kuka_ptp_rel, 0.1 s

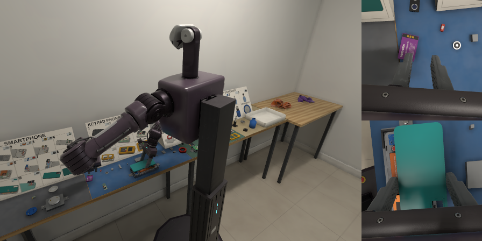R joints 31 24 -73 96 -49 -41 -131, 344 70 842, 10 40 -91, 97 -25 0, 71. L joints 14 69 -41 97 -41 -16 -111, 471 350 874, 38 -18 -91, -41 -91 0, 27. Torso joints 854. Base. Camera -496 679 1667, 59 -67 -45, -74 -67 2

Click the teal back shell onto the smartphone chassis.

R: PTP_REL {A1 -0.28, A2 0.07, A3 -0.29, A4 0.59, A5 0.24, A6 -0.50, A7 0.20}
R: GRIP(66.6)
